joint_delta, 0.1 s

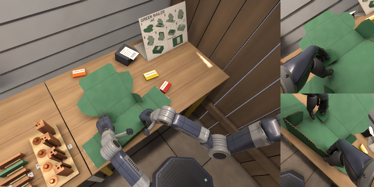R joints -53 34 26 77 -24 -84 20, 485 63 46, -21 -2 -98, 97 10 -21, 0, tips 15 40 125, 19 52 126, 4 52 124, -12 49 122, -27 50 110. L joints 31 28 -29 72 42 -50 -22, 625 209 40, 22 -26 -94, -94 20 -27, 40, tips 15 -18 125, 21 -73 125, 4 -75 125, -13 -75 121, -27 -78 110. Torso joints 622. Base. Camera 330 335 896, 33 -39 -86, -67 -74 7

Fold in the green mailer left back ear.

R499497500496499504503500t502529487i501482492m500497499r500496498l500500500 L468487505509407545610501t500500499i500498500l500500500 B500500500
